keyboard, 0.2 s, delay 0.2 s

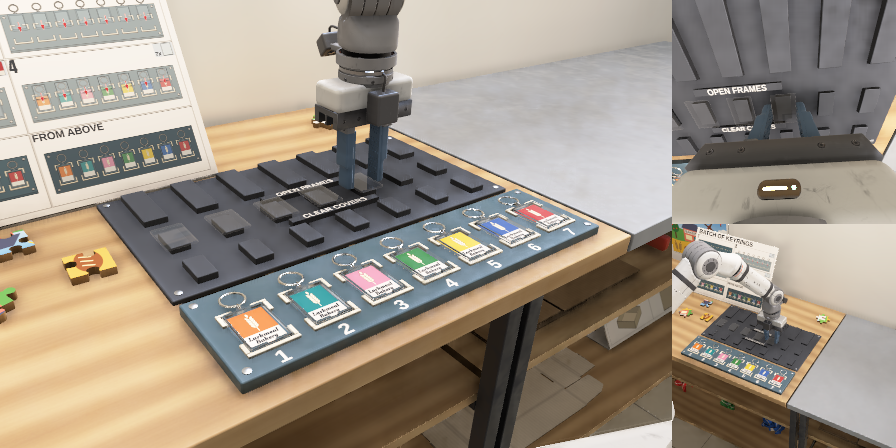R 38 301 696, 0 100 0, 82 0 58, 34. Camera 317, 1 47 88, 100 -2 0

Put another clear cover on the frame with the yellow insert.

> d17 r7 s22 x1
